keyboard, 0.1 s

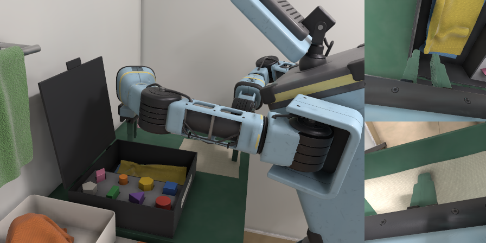R 242 616 1088, -1 100 0, -23 0 -97, 0. L -144 502 1000, -1 100 -1, -21 -1 -98, 20. Base. Camera 629, 2 40 92, 100 -6 0

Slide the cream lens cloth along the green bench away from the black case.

R> r1 L> d7 w7
